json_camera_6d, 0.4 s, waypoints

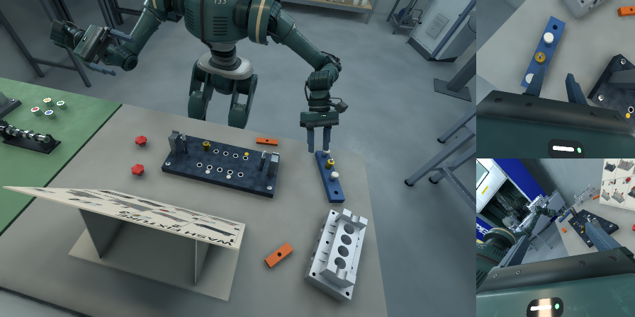R -355 -311 670, 93 36 -13, -38 91 -19, 110. L 266 -35 735, 7 96 27, -98 12 -17, 42. Base. Camera 618, 6 -62 -78
{"right": {"position": [-0.355, -0.311, 0.670], "rotation": [-0.046, -0.228, -0.973, -0.376, 0.906, -0.194], "gripper": 0.110}, "left": {"position": [0.266, -0.035, 0.735], "rotation": [0.200, 0.248, -0.948, -0.977, 0.121, -0.174], "gripper": 0.042}, "base": [0.000, 0.000, 0.000]}

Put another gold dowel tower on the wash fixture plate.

{"right": {"position": [-0.355, -0.311, 0.670], "rotation": [-0.046, -0.228, -0.973, -0.376, 0.906, -0.194], "gripper": 0.110}, "left": {"position": [0.299, -0.031, 0.735], "rotation": [0.252, 0.237, -0.938, -0.961, 0.176, -0.213], "gripper": 0.042}, "base": [0.000, 0.000, 0.000]}
